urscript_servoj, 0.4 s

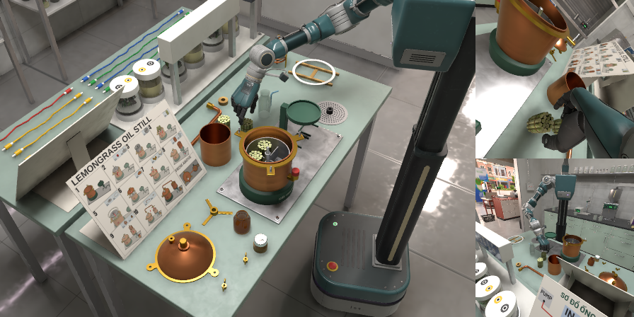R joints 32 30 -55 81 59 -50 -37, 523 -52 100, 5 -8 -100, 38 92 -5, 36, tips 15 11 124, 15 82 125, 6 43 74, -10 40 66, -21 39 59. Torso joints 894. Base. Camera 296 1224 1250, 14 -67 -73, -98 -19 -1
servoj([0.5635, 0.5267, -0.9580, 1.4145, 1.0345, -0.8734, -0.6440])
rq_move(159)
set_thumb([0.015, 0.011, 0.124])
set_index([0.015, 0.082, 0.125])
set_middle([0.006, 0.043, 0.074])
set_ring([-0.010, 0.040, 0.066])
set_little([-0.021, 0.039, 0.059])
set_torso([0.894])
set_base([0.000, 0.000, 0.0000])

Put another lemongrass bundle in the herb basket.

servoj([0.5490, 0.4928, -0.9678, 1.3277, 1.0400, -0.8229, -0.7012])
set_middle([0.006, 0.044, 0.074])
set_ring([-0.010, 0.040, 0.065])
